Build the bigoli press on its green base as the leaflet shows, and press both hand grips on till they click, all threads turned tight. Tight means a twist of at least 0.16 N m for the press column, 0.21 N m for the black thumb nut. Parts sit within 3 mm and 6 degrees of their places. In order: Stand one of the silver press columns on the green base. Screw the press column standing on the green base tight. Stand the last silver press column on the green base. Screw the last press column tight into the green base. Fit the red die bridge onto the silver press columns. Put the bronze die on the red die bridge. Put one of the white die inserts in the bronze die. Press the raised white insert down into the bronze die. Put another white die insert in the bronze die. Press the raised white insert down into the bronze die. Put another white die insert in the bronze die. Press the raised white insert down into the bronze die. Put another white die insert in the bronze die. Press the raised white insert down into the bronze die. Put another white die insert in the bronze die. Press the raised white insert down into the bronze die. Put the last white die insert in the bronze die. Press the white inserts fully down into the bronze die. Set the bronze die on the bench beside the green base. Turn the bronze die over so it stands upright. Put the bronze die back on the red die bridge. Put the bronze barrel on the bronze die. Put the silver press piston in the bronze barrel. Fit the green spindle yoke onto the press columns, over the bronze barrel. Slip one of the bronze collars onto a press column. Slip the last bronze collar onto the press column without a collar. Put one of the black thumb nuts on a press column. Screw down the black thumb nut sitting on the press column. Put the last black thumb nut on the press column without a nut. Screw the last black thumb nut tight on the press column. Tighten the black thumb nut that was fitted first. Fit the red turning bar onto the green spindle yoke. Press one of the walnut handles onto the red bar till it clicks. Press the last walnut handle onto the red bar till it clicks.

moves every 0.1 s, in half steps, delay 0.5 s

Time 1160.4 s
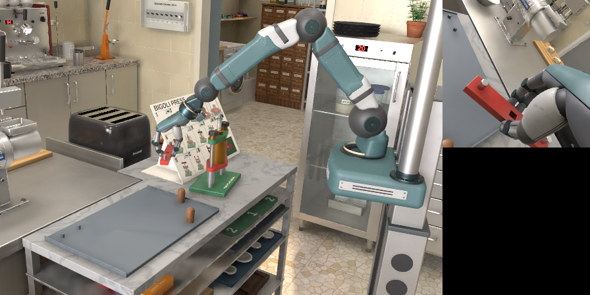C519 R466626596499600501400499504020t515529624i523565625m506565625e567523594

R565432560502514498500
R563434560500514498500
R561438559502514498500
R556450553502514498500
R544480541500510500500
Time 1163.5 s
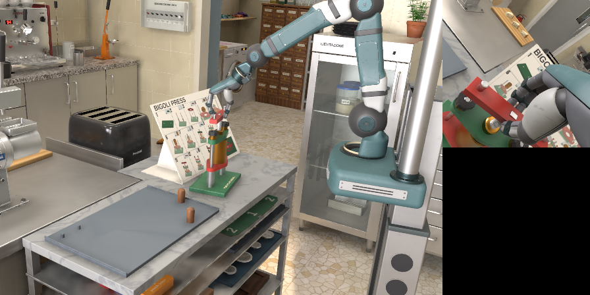C519 R504604629501600502405500531020t514529624i523564625m506565626e604507596

Rt500497500i500504500m500503500
Rt500496500i500505500m500505500
Rt501492500i500509500m500509500
Rt501494500i500506500m500506500
Rt501497500
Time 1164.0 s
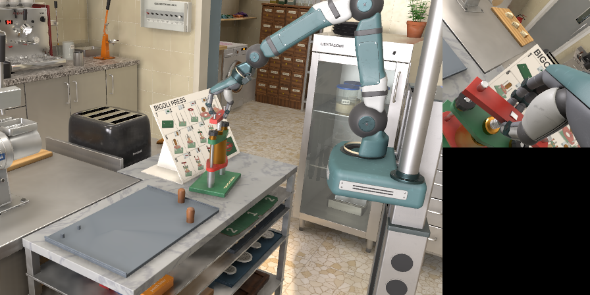C519 R504604629501600502405500531022t514528624i523564625m506565626e604507596

hold
hold
R500482500
R500462498t501501500i500501500m501499499
R494444487500498500500t501507499i500498500m500497499
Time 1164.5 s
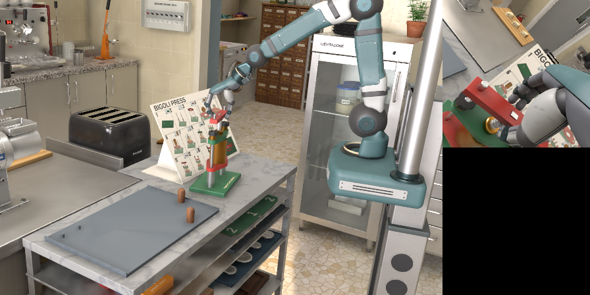C519 R504604629501600502405500531038t514520624i523573625m506574626e604507596

R483438470500494500500t500502500m500498500
R467458449500488500500t501508499i500496500m500497500
R453488429498482500500t500498500i500501500m500501500
R447512416498480500500i501500500m500501500
R444522412498480500500t500496501m500501500
R446526410498480500500t500498501i500499500
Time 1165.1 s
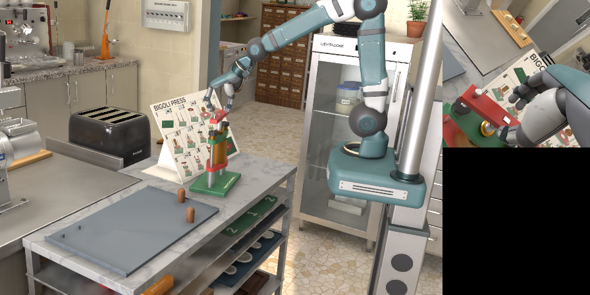C519 R503597628501600502405500531036t515522624i523574625m506572625e607507595

R446530410498482500500
R449540413498484500500
R452554421498486502500
R463572437498488502500
R474590454498492500500
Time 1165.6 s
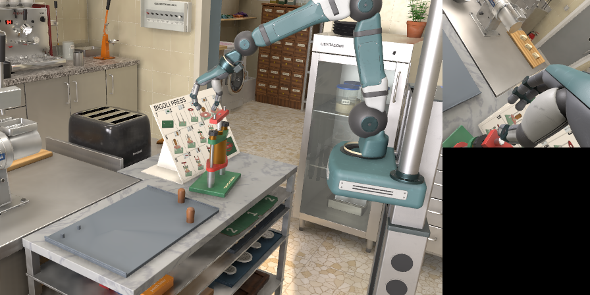C519 R492594610500600501401500516034t515523624i524572625m506572625e601508594

R487598474498496500500
R496598489
R501598496
R502596498
R500592500
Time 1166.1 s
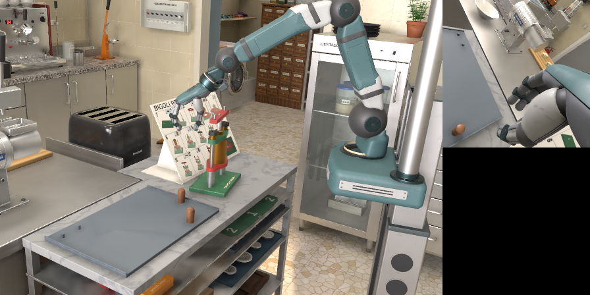C519 R479607590500600500400500501034t515522625i524571625m506572625e585513592

R500586500
R500564500
R500540500
R502518502
hold
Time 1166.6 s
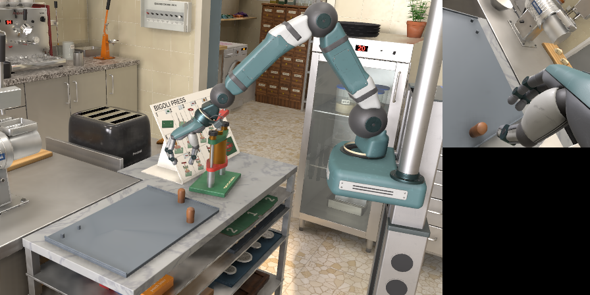C519 R477633586500600500400500499034t515522625i524571625m506572625e570521591

R500502500
R500500500
R500502500
R500510500
R500522500
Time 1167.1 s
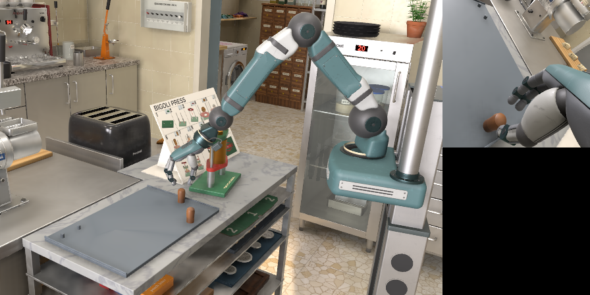C519 R477648586500600500400500499034t515522625i524571625m506572625e562527591

R500532500
R498534500
R500530500
R500522500
R500512500
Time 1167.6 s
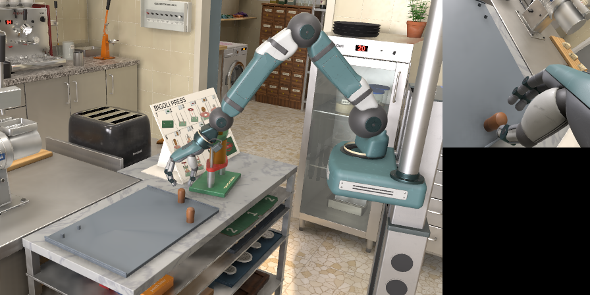C519 R477649586500600500400500499034t515522625i524571625m506572625e561528591

hold
hold
R500500500t500506500i500496500m500496500
hold
Rt500506500i500496500m500496500
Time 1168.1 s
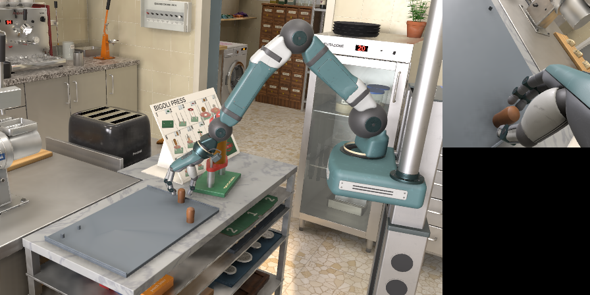C519 R477657586500600500400500499034t515522625i524571625m506572625e556533591

Rt500505500i500496500m500496500
Rt500505500i500496500m500496500
Rt500505500i500496500m500496500
Rt500500499i500501500m500496500
Rt500504499i500498500m500499500
Rt501511496i499495498m500497498
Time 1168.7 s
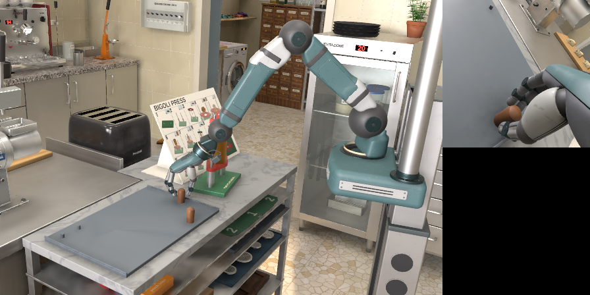C519 R477658586500600500400500499025t515528625i524567625m506568625e556533591

Rt501515496i499493498m500495498
hold
hold
Rm500494497
hold
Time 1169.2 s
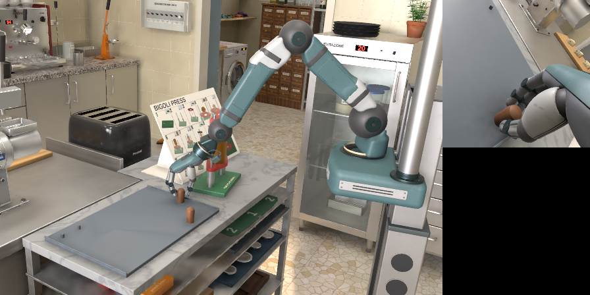C519 R477658586500600500400500499020t515530625i524565625m506564626e556533591

Rt501513496i499493498
hold
hold
R500482500
R500458500
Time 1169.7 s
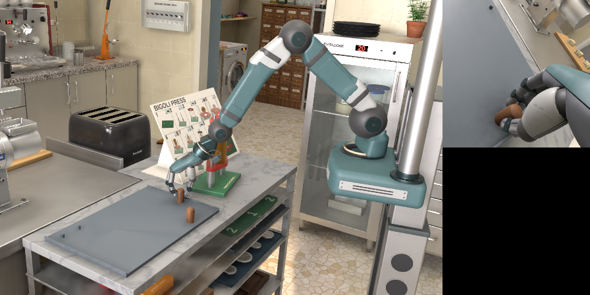C519 R477658586500600500400500499017t515532624i524564625m506564625e556533591

R500432500
R500412500
R500400500
R502394502
R505394507
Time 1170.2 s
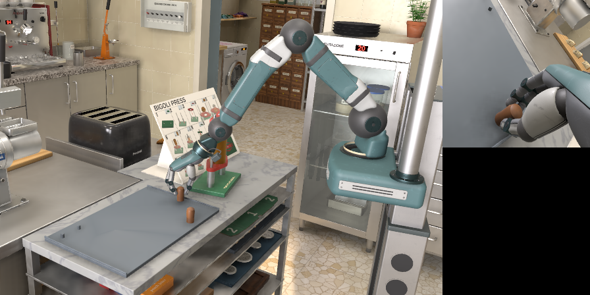C519 R477655586500600500400500499017t515532624i524564625m506564625e557532591

R513396516500502500500
R521402527500506500500t502516495i498492498m499492497
R529406540500508500500t502517495
R537416550500510498500t502517494
R545424559500512498500i499491497
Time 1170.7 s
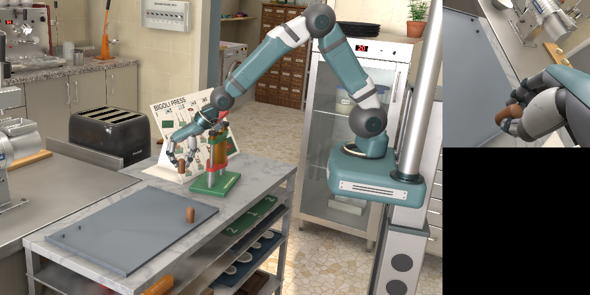C519 R477630586500600500400500499017t515532624i524564625m506564625e571520591

R548428565500514500500
R548432565500514500500
R547436563500514498500
R543442560500514498500
R533462549500512500500
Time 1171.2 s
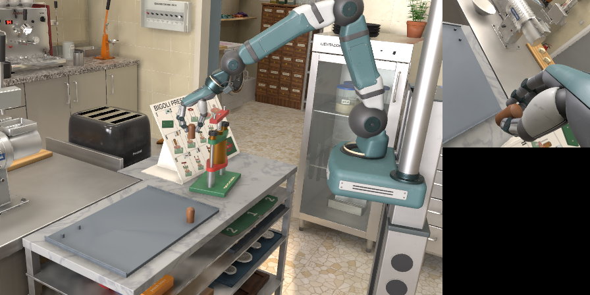C519 R485604596500600500400500506016t515533624i523564625m506564625e590511593

R523486537500508500500
R512510522
R506524509
R501520504500500498500
hold
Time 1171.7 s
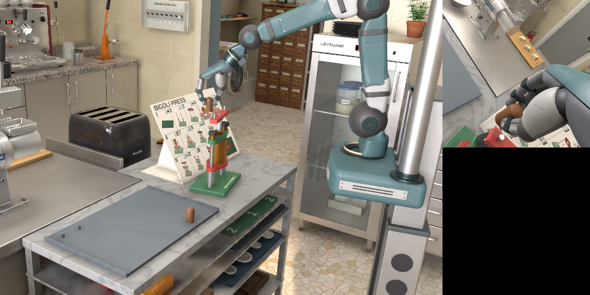C519 R497587611500600500402500520016t515533624i524564625m506564625e607507593

R500500502500500500500
hold
hold
hold
R504506499
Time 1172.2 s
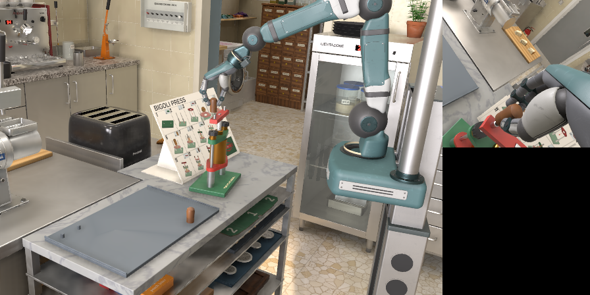C519 R499590615501600500403501523016t515533624i524564625m506564625e609507593

R508512499
R508512499
R502512500
R498512500
R496510501t501516495
R498506500
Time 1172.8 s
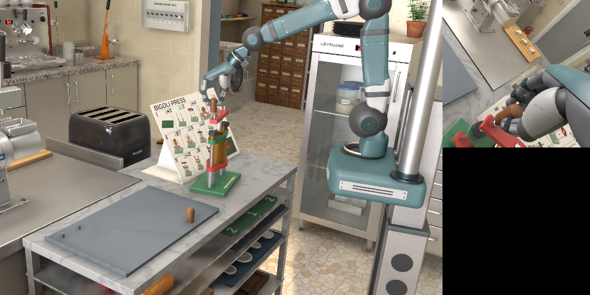C519 R500590615500600500403500523016t515533624i524564625m506564625e609507593

hold
R500500500
hold
R500502500t502520493i498489497m500490496
R500508500t503527489i498486495m500487494
